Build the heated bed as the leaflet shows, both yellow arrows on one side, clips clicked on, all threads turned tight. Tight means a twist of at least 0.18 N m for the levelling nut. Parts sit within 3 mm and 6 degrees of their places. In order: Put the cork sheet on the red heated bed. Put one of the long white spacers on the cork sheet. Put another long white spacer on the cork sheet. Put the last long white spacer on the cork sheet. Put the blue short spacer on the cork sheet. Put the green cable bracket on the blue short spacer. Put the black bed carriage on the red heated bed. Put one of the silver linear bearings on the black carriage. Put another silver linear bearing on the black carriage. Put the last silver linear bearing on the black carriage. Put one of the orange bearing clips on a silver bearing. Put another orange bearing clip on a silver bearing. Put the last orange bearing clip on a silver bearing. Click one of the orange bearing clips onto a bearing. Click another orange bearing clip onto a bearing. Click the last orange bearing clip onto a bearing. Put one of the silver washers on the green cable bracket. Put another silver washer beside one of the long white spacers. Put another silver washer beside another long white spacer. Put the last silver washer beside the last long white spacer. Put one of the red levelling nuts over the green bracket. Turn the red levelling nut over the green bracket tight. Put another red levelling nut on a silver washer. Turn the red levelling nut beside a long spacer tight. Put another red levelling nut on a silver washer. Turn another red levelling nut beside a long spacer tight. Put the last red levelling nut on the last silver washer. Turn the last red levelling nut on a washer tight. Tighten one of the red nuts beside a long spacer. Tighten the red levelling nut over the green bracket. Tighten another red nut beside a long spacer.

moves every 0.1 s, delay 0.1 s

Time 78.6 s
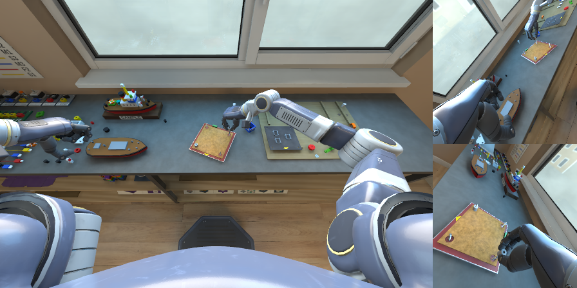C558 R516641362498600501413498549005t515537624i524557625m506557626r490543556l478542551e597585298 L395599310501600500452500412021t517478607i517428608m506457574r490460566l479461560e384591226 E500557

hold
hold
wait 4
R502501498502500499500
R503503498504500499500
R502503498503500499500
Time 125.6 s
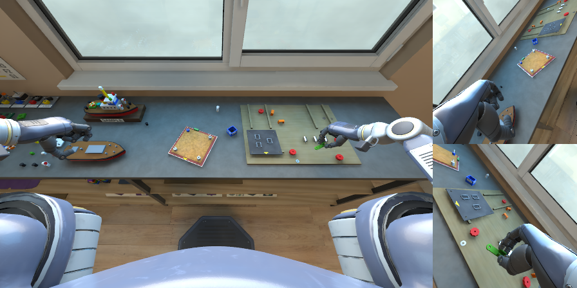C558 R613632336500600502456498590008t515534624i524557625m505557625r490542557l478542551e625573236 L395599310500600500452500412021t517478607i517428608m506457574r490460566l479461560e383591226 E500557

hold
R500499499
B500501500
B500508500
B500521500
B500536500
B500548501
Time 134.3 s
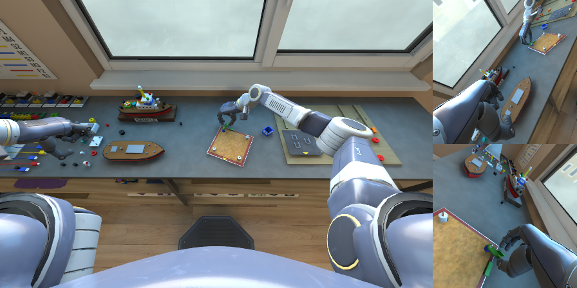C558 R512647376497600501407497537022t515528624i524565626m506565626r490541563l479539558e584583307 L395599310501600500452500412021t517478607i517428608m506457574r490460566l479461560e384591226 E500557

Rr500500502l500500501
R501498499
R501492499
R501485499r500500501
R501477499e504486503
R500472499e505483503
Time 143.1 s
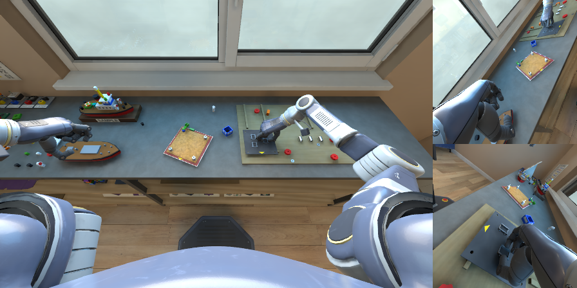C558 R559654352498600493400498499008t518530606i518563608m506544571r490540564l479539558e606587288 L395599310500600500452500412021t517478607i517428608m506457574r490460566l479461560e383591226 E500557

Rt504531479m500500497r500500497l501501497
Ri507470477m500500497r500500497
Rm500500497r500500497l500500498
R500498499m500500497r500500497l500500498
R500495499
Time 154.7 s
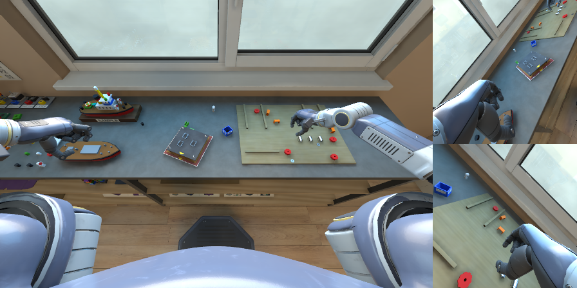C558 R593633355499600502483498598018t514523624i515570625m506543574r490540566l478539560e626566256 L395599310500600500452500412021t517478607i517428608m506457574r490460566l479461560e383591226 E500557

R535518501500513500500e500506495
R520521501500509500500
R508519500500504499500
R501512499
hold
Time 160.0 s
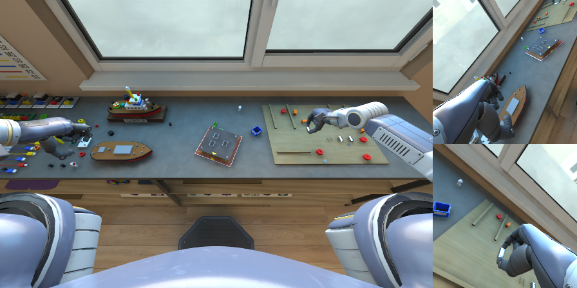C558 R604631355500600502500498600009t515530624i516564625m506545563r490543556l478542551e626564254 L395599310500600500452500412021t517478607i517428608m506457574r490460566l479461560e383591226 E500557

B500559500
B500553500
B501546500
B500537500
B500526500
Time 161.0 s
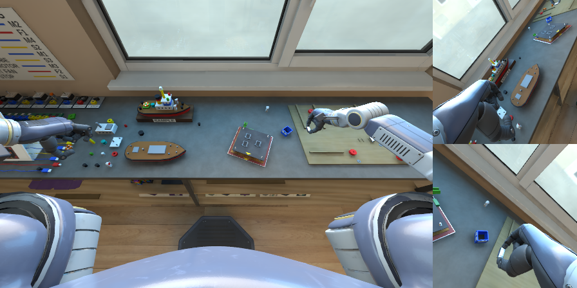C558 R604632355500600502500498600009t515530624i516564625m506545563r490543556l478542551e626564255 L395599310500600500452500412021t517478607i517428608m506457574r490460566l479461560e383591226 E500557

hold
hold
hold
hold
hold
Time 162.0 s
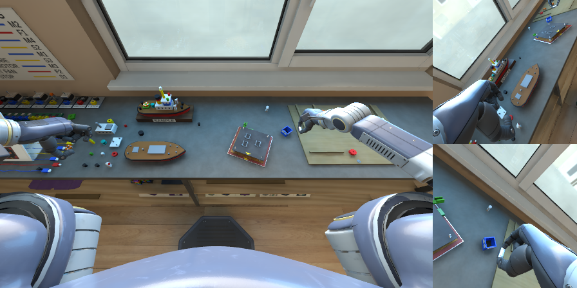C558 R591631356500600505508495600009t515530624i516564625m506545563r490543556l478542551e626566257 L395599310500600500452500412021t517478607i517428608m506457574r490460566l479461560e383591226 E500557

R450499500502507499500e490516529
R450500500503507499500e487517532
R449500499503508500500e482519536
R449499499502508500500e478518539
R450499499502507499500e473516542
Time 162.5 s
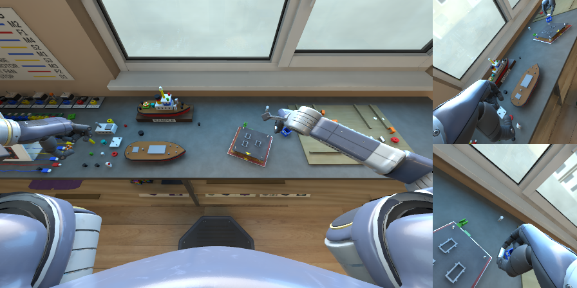C558 R564631356502599510522490597009t515530624i516564625m506545563r490543556l478542551e619576272 L395599310500600500452500412021t517478607i517428608m506457574r490460566l479461560e383591226 E500557

R450501499503507499500e468515542
R452504499503507499500e464515540
R462512499502507499500e466516531
R474521499502507499500e472516520
R488522499502505500500
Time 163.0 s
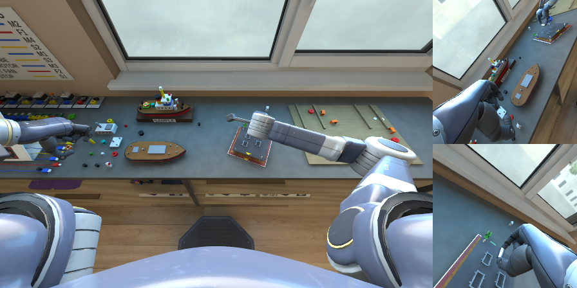C558 R539636356506599514536485592009t515530624i516564625m506545563r490543556l478542551e600587294 L395599310501600500452500412021t517478607i517428608m506457574r490460566l479461560e384591226 E500557

R497517499
R501509499
R501502499500500500500
hold
hold
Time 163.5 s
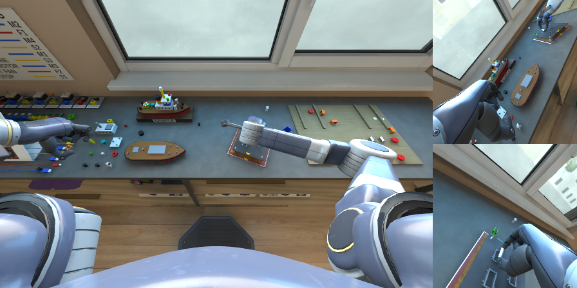C558 R538641356506599515538484591009t515530624i516564625m506545563r490543556l478542551e598590294 L395599310501600500452500412021t517478607i517428608m506457574r490460566l479461560e384592226 E500557

R501500500
R502502500500501500500
R502503500
R501504499
R500505499
R500504499
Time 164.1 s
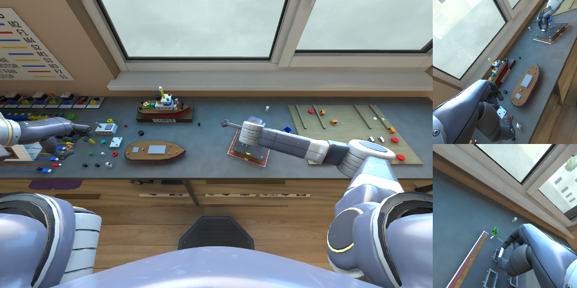C558 R538643356506599514539484591009t515530624i516564625m506545563r490543556l478542551e597591294 L395599310501600500452500412021t517478607i517428608m506457574r490460566l479461560e384592226 E500557

R500502498
R500501497
R501500499496500502500
R501501501492500504500
R502501502491500504500e501495503
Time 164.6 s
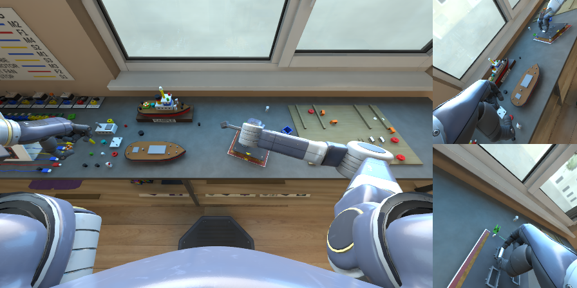C558 R538644356504599510539489591009t515530624i516564625m506545563r490543556l478542551e598591294 L395599310501600500452500412021t517478607i517428608m506457574r490460566l479461560e384592226 E500557

R502501501493500503500
R501500500496500502500
hold
hold
Rt502508498i501493498
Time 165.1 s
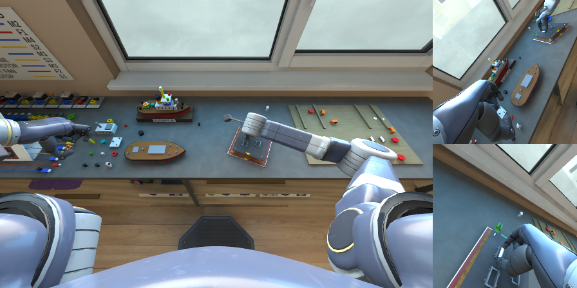C558 R538645356501600501539498592009t515530624i516564625m506545563r490543556l478542551e598589295 L395599310501600500452500412021t517478607i517428608m506457574r490460566l479461560e384591226 E500557

Rt500503499i500498499
Rt500499500i500501500
Rt499498500i500502500
Rt500497500i500503500
Ri500502500
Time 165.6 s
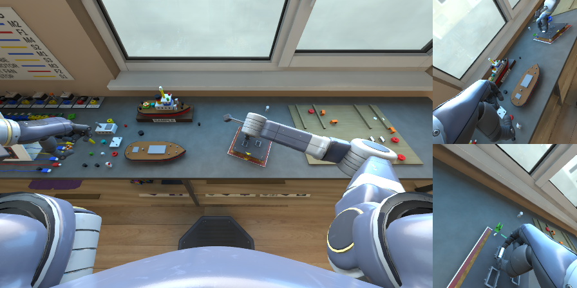C558 R538645356501600502539498592013t515528624i516567625m506545563r490543556l478542551e598589294 L395599310501600500452500412021t517478607i517428608m506457574r490460566l479461560e384591226 E500557

Rt500497500m500500501r500499501l500500501
Rt500497500m500499505r500498504l500499504
Ri500501500m500498507r500499503l500499503
Rm500498508r500498506l501498505
Ri499501500m500500506r500499504l501499502
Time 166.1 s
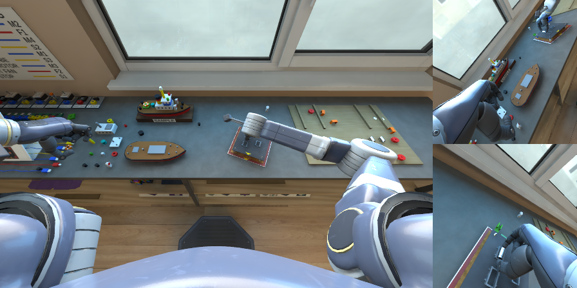C558 R538645356501600502539498592016t515525624i516569625m506543568r490542559l478541554e598589294 L395599310501600500452500412021t517478607i517428608m506457574r490460566l479461560e384591226 E500557

Rm500500502r500500504
Rm500500502r500500502l500500502
R501498500m500500502r500500502
R501488500r500500502
R501477499r500500502l501500502
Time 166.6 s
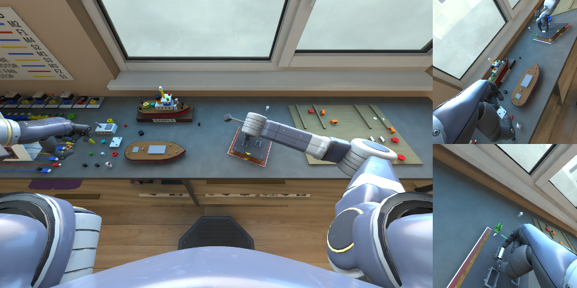C558 R538643356501600502539498592017t515524624i515570625m507543574r490541565l478540558e598589295 L395599310501600500452500412021t517478607i517428608m506457574r490460566l479461560e384591226 E500557

R500472499
R500472499r500499501e502486506
R501482499
hold
hold
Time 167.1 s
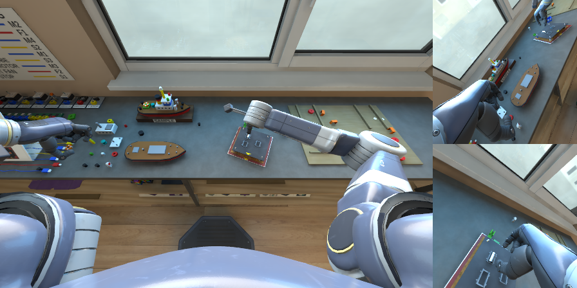C558 R538632356501600502539498592017t515524624i515570625m507543574r490540566l479540559e599584297 L395599310501600500452500412021t517478607i517428608m506457574r490460566l479461560e384592226 E500557

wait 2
B500499500
B500494500
B500483500
B500470500
R505500499 B499458500
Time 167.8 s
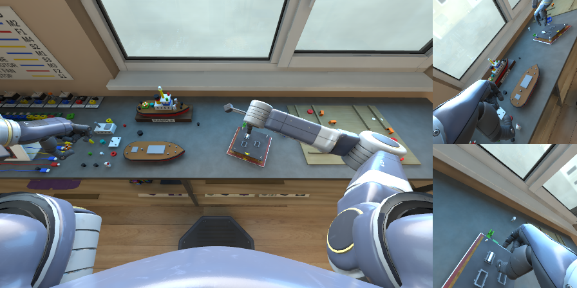C558 R539632356501600502539498592017t515524624i515570625m507543574r490540566l479540559e603584296 L396600310501600500452500412021t517478607i517428608m506457574r490460566l479461560e388592226 E500557

B499449500
B499442500
B499438500
B499437499
B499439499
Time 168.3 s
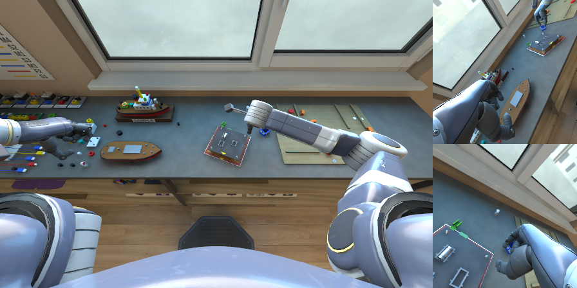C558 R538632356501600502539498592017t515524624i515570625m507543574r490540566l479540559e602584296 L395599310500600500452500412021t517478607i517428608m506457574r490460566l479461560e387592226 E500557

B500442500
B500447500
B499455500
B499466500
B500478500
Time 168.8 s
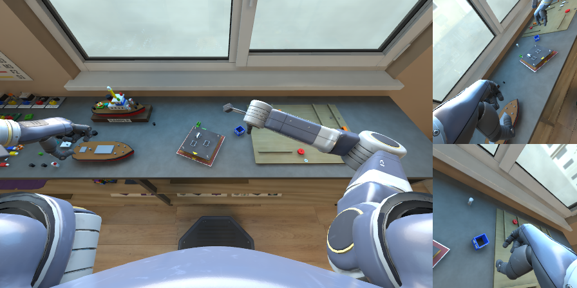C558 R538633356500600501539499592017t515524624i515570625m507543574r490540566l479540559e599584296 L394599310500600500452500412021t517478607i517428608m506457574r490460566l479461560e384592225 E500557

B500490500
hold
hold
hold
hold
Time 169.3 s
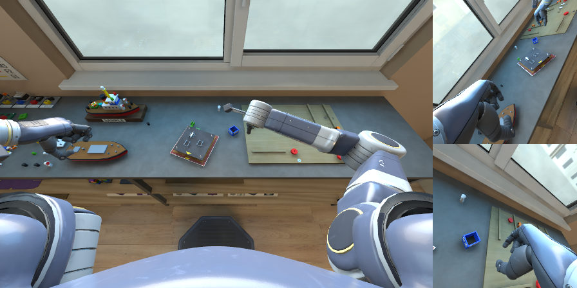C558 R538632356501600502539498592017t515524624i515570625m507543574r490540566l479540559e599584297 L395599310501600500452500412021t517478607i517428608m506457574r490460566l479461560e384592226 E500557

hold
R512500499500497500500
R523500499500495500500t500498500i500501500
R536499499500494500500e528495473
R545499499500494500500e531492467
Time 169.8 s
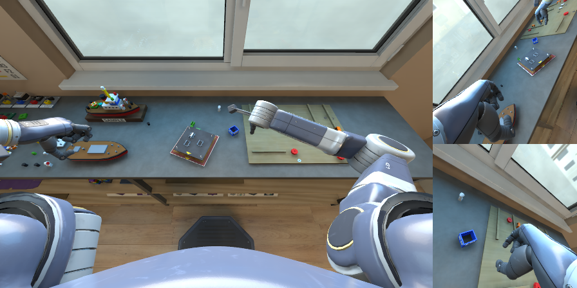C558 R543633356501600501536498593017t515524624i515570625m507543574r490540566l479540559e603584293 L395599310501600500452500412021t517478607i517428608m506457574r490460566l479461560e384592226 E500557

R550500499500494500500e530492462
R551500499500494501500e527492460
R550500499500494500500e524491461
R550499499501494500500e519490464
R550499499501494500500e515491466
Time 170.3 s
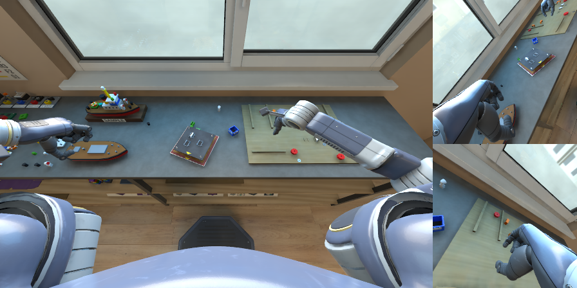C558 R569633356500600501525499597019t515522624i515571625m507543574r490540566l479540559e618580273 L395599310501600500452500412021t517478607i517428608m506457574r490460566l479461560e383592226 E500557

R550499499500494500500e512490470
R550499499500494500500e510488474
R550500499500494500500e508488477
R550500499500494500500e505492481
R550500499500494500500e504492484
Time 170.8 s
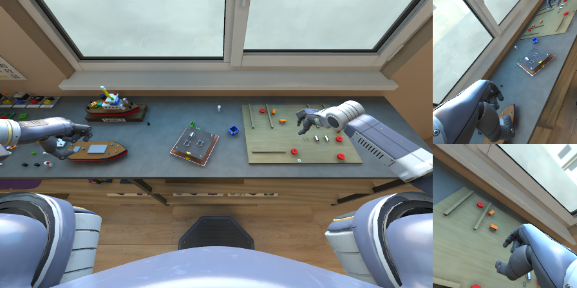C558 R596632356500600502514498599019t515522624i515571625m507543574r490540566l479540559e624573257 L395599310500600500452500412021t517478607i517428608m506457574r490460566l479461560e383591226 E500557

R549501499501494500500
R547504499501494499500
R537512499500494499500
R526520499500494500500
R513520499500496500500
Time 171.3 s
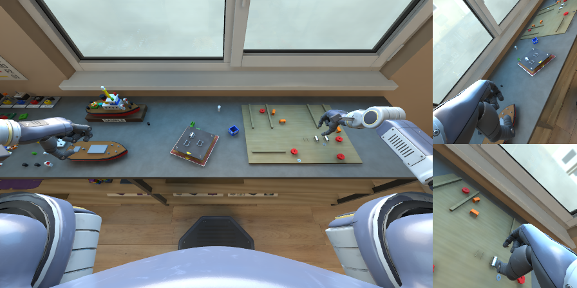C558 R621635356500600502503498600019t515522624i515571625m507543574r490540566l479540559e625574252 L395599310500600500452500412021t517478607i517428608m506457574r490460566l479461560e383592226 E500557

R504516499
R500509499
hold
R499499499
Re501496501
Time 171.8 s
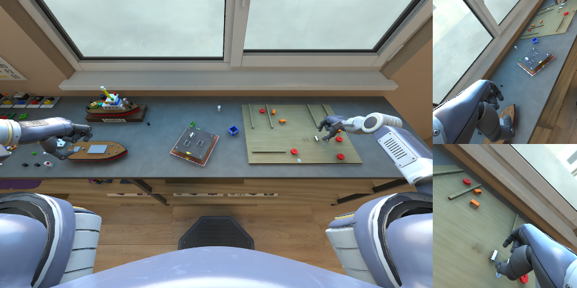C558 R625643356500600502499498600019t515522624i515571625m507543574r490540566l479540559e623579252 L395599310500600500452500412021t517478607i517428608m506457574r490460566l479461560e383592226 E500557

hold
hold
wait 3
R499499499
hold
hold
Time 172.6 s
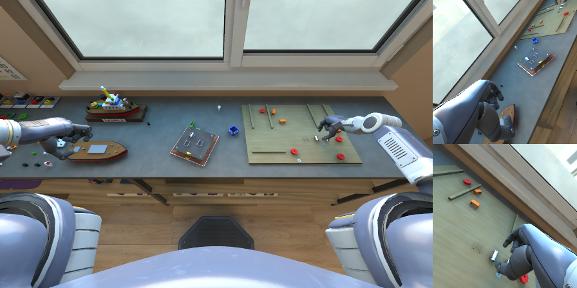C558 R624643356500600502499498600019t515522624i515571625m507543574r490540566l479540559e624578253 L395599310500600500452500412021t517478607i517428608m506457574r490460566l479461560e383592226 E500557

hold
R499509499
R498518499
R498520499
R499515499
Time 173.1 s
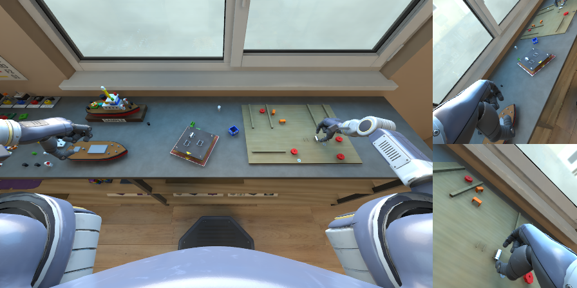C558 R624649356500600502499498600019t515522624i515571625m507543574r490540566l479540559e622582253 L395599310500600500452500412021t517478607i517428608m506457574r490460566l479461560e383592226 E500557

R500508499
hold
hold
Rt500503500i500497500
Rt500504500
Ri500496500
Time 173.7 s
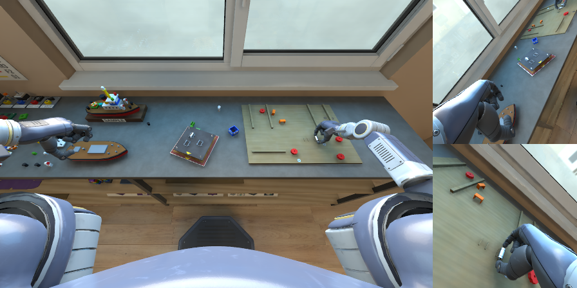C558 R624651356500600502499498600018t515524624i515569625m507543574r490540566l479540559e622583253 L395599310500600500452500412021t517478607i517428608m506457574r490460566l479461560e383592226 E500557

Rt500503500i500496500
Rt500503500
Ri500496500
Rt500503500i500496500
Rt500499500i500501500
Rt500503499i500497499r500500499
Rt500508498i501493498m500500497r500500497l500500498
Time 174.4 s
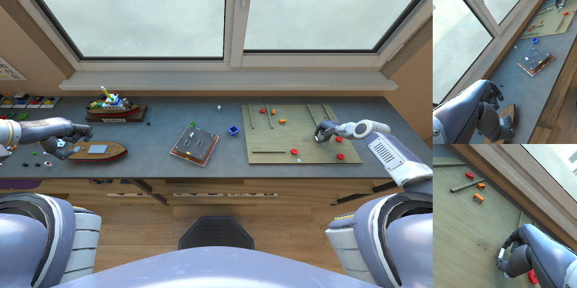C558 R624651356500600502499498600012t515527624i515565625m507543574r490540566l479540559e622583253 L395599310500600500452500412021t517478607i517428608m506457574r490460566l479461560e383592226 E500557

Rt501510498i502489497
Rm500500497r500500497l501500497
Rt501510498m500500497r500500497
Rm500500497r500500497l501501498
Rm500500497r500500497l500500498
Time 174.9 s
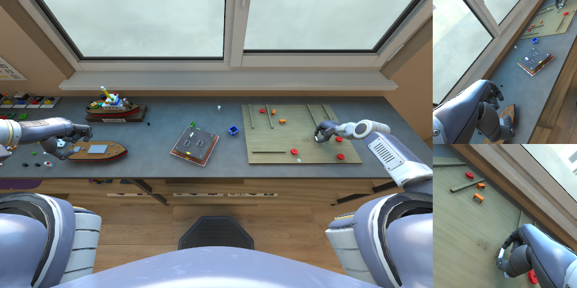C558 R624651356500600502499498600009t515529624i516563625m507544570r490540562l479540556e622583253 L395599310500600500452500412021t517478607i517428608m506457574r490460566l479461560e383592226 E500557

R499498499m500500497r500500497l500500498
R499490499
R500480499m500500497r500501497l500501498e505487499
R501470499e507480498
R500464499
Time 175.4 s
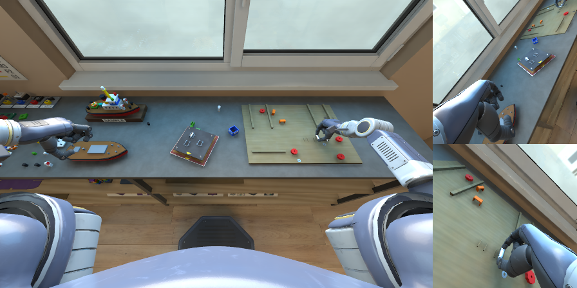C558 R624645356500600502499498600009t515529624i516563625m507544565r490540558l479541553e624578252 L395599310500600500452500412021t517478607i517428608m506457574r490460566l479461560e383592226 E500557

R500465499m500501498r500501499l500501498
R500473499
R500485499
R500495499r499502499
hold
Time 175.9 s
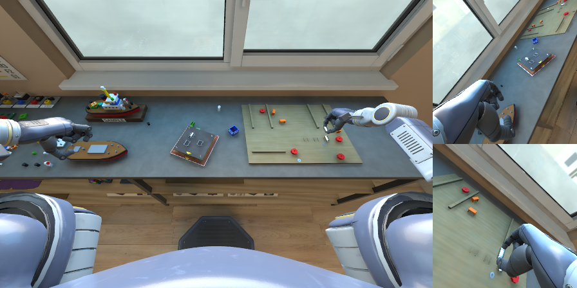C558 R624631356500600502499498600010t515529624i516563625m507545563r490541557l478542551e625573251 L395599310500600500452500412021t517478607i517428608m506457574r490460566l479461560e383592226 E500557

hold
B500503500
B500511500
B500521500
B501532500
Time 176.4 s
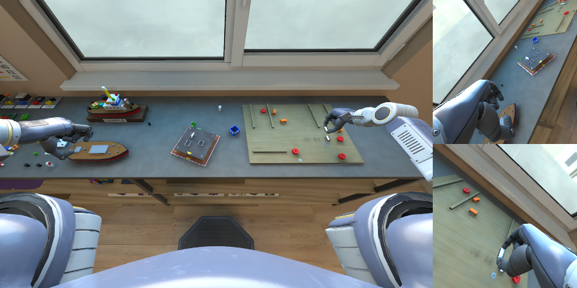C558 R623632356499600502499498600010t515529624i516563625m507545563r490543556l478542551e623573251 L394599310500600500452500412021t517478607i517428608m506457574r490460566l479461560e381592226 E500557

B501542500
B501551500
B501557499
B501562499
Rt502510497 B501565500
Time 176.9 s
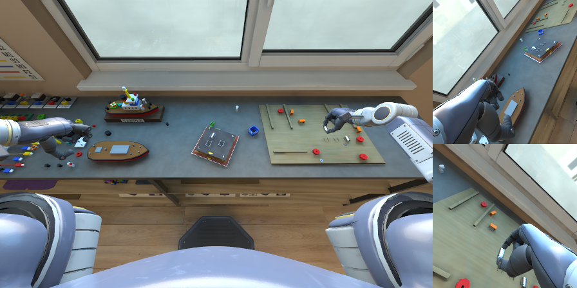C558 R624632356500600502499498600010t515529624i516563625m507545563r490543556l478542551e625573251 L394599310500600500452500412021t517478607i517428608m506457574r490460566l479461560e383592226 E500557

B501566500
B501564500
B501562499
B501557499
B501551500
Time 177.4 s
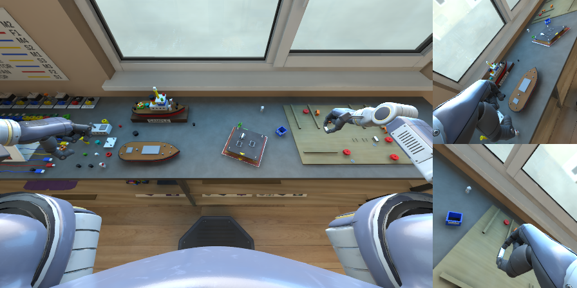C558 R624631356500600502499498600010t516529624i516564625m507545563r490543556l478542551e629573252 L395599310501600500452500412021t517478607i517428608m506457574r490460566l479461560e387592226 E500557

B501543500
B501534500
B500523500
B500512500
hold
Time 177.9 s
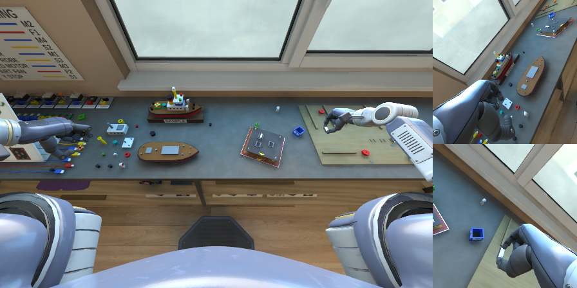C558 R625631356500600502499498600010t516529624i516564625m507545563r490543556l478542551e627573251 L395599310501600500452500412021t517478607i517428608m506457574r490460566l479461560e385592226 E500557

hold
hold
hold
hold
R487498497501502500500
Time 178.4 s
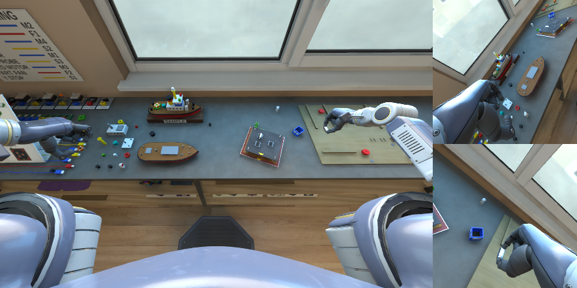C558 R624632356500600502499498600010t516529624i516564625m507545563r490543556l478542551e625573251 L395599310500600500452500412021t517478607i517428608m506457574r490460566l479461560e383591226 E500557

R476499495502505500500
R465500493502506500500
R456500492502506500500
R451499492502507500500e499504501
R449499492502507500500e498508505
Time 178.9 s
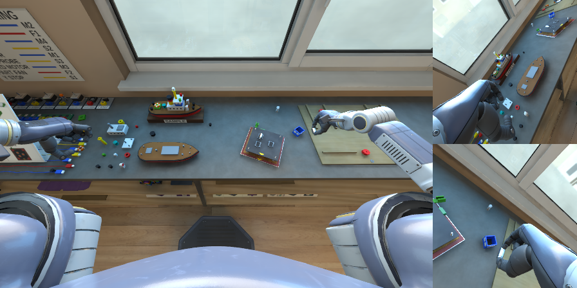C558 R604632353500600506510494599010t516529624i516564625m507545563r490543556l478542551e625573249 L395599310500600500452500412021t517478607i517428608m506457574r490460566l479461560e383592226 E500557

R449500491502507500500e496515508
R450499491502507500500e493520513
R451499492503507499500e491521519
R451499492503507499500
R450499492502506500500
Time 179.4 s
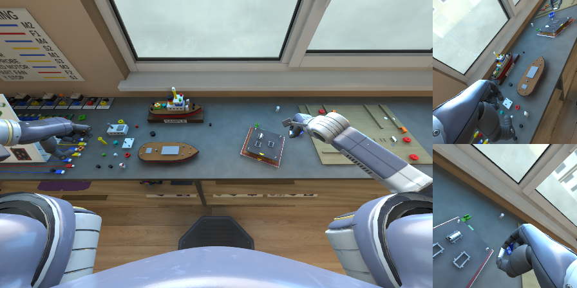C558 R576631349502599510522489597010t516529624i516564625m507545563r490543556l478542551e621584257 L395599310500600500452500412021t517478607i517428608m506457574r490460566l479461560e383591226 E500557

R450499492502506500500e482520534
R451501492502507499500e478518539
R453504492502507499500e474518540
R462512493502507499500e474519531
R474521494502506499500e478519518
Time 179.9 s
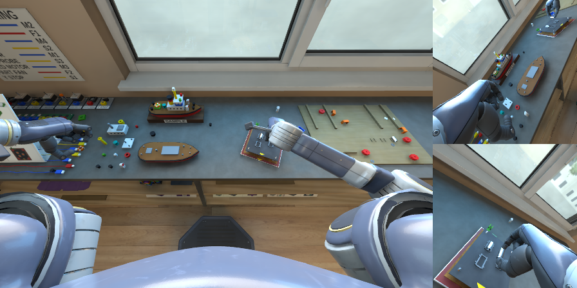C558 R553632345505599514533486593010t516529624i516564625m507545563r490543556l478542551e612592273 L395599310500600500452500412021t517478607i517428608m506457574r490460566l479461560e383591226 E500557

R488522497e486513507
R497517498500501500500e494507500
R501509499
hold
hold
